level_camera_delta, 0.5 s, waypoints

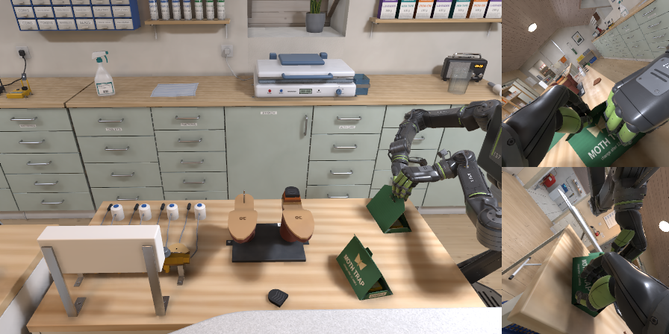R 548 749 1075, -33 84 -42, 3 -44 -90, 28, tips 15 25 124, 21 68 126, 4 68 125, -13 69 122, -27 71 109. L 512 677 1015, -41 91 2, 90 41 -12, 0, tips 15 -43 124, 20 -56 126, 4 -53 125, -13 -50 121, -27 -51 110. Base. Camera 789, 0 49 87, 100 0 0

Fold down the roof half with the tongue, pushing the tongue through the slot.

R525484541500500500499t500500500i499500500m501499500r500500500l500499500 L500499501500500498514t500511499i500489500m500489500r500489500l500489500 B499500500
